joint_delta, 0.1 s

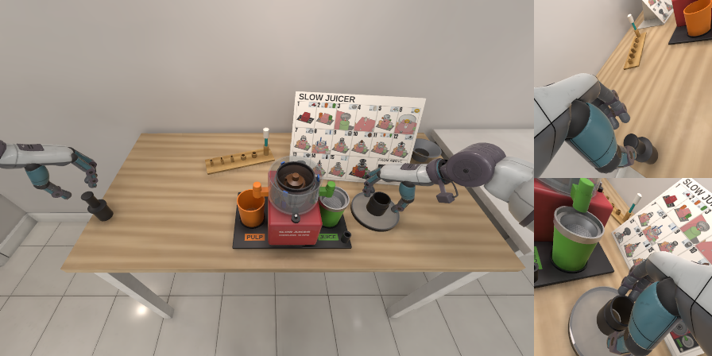R joints 59 74 -50 111 78 -45 -9, 630 -359 71, -1 1 -100, 76 64 0, 66, tips 21 15 153, 34 101 154, 9 101 154. L joints 129 88 -118 103 109 -45 -37, 609 525 155, -1 0 -100, -76 65 1, 40, tips 21 -28 153, 34 -89 155, 9 -89 154. Torso joints 464. Base. Head 0 48. Camera 203 0 642, 67 0 -74, 0 -100 0

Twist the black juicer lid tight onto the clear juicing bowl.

R498499499500496503501501t500500500i500500500m500500500 L500500500500500500500501t500500500i500500500m500500500 B500500500 E500500
